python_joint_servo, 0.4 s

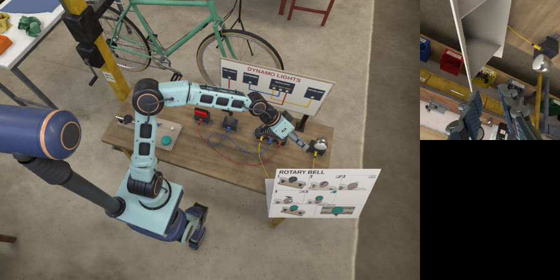R joints -5 27 -66 100 -1 28 -1, 364 -530 1204, 5 -72 -69, 76 48 -44, 28. Torso joints 398. Base. Camera -160 -368 2066, 44 19 -88, 33 -94 -4
arm.servo_j([-0.079, 0.479, -1.151, 1.746, -0.018, 0.484, -0.014])
arm.gripper.move(0.028)
torso.move(0.398)
base.move(0.000, 0.000, 0.000)

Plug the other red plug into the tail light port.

arm.servo_j([0.200, 0.718, -1.063, 1.509, 0.082, 0.446, 0.065])
